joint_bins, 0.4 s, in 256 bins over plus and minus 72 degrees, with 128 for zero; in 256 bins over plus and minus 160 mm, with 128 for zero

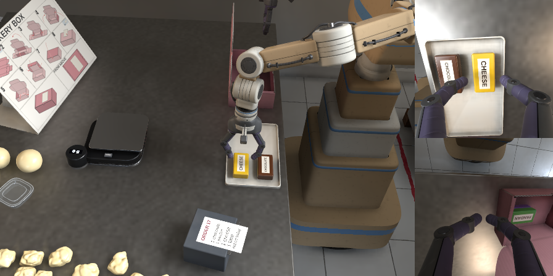R joints 95 22 -100 103 -66 -1 80, 392 -104 111, 7 24 -97, -1 97 24, 5, tips 0 -11 146, 0 11 146. L joints 97 37 -127 55 -66 18 -70, 471 472 64, 0 8 -100, 100 -2 0, 51, tips 0 34 146, 0 -34 146. Torso joints 495. Base. Camera 538 1418 1114, 3 -69 -72, -100 -5 2

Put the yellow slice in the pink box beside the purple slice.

128 128 128 128 128 128 128 10 128 128 128 128 128 128 119 125 127 119 135 129 127 105 128 128 128 128 128 128 128 128 128 128
